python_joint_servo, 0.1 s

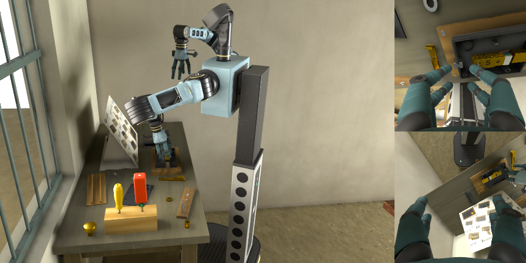R joints 123 47 -88 124 123 -98 -10, 324 -127 423, 0 0 -100, 0 100 0, 112, tips 19 -66 131, 19 66 131, -19 66 131, -19 -66 131. L joints 75 62 -110 130 -101 69 -1, 262 179 97, -26 -10 -96, 35 -93 1, 30, tips 19 24 131, 19 -22 131, -19 -22 131, -19 22 131. Torso joints 805. Base. Camera -387 1404 830, 34 -85 -40, -92 -38 2
right.servo_j([2.140, 0.822, -1.544, 2.163, 2.144, -1.712, -0.182])
right.gripper.move(0.112)
right.move_thumb(0.019, -0.066, 0.131)
right.move_index(0.019, 0.066, 0.131)
right.move_middle(-0.019, 0.066, 0.131)
right.move_ring(-0.019, -0.066, 0.131)
left.servo_j([1.312, 1.077, -1.919, 2.261, -1.757, 1.208, -0.021])
left.gripper.move(0.030)
left.move_thumb(0.019, 0.024, 0.131)
left.move_index(0.019, -0.022, 0.131)
left.move_middle(-0.019, -0.022, 0.131)
left.move_ring(-0.019, 0.022, 0.131)
torso.move(0.805)
base.move(0.000, 0.000, 0.000)

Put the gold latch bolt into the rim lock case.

right.servo_j([2.140, 0.821, -1.544, 2.163, 2.145, -1.712, -0.181])
left.servo_j([1.341, 1.057, -1.965, 2.364, -2.023, 1.245, 0.056])
left.gripper.move(0.029)
left.move_thumb(0.019, 0.023, 0.131)
left.move_middle(-0.019, -0.021, 0.131)
left.move_ring(-0.019, 0.023, 0.131)
